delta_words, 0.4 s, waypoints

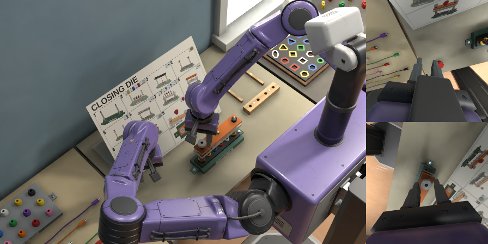R 25 1358 901, 0 100 -1, -98 0 20, 36. L -138 1364 784, 0 100 0, 97 0 24, 26. Base. Camera 1496, -2 81 58, 100 2 0

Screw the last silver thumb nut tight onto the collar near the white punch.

R right 14 up 20 away 45 tipnear 2 ccw 35 L right 0 B500500500
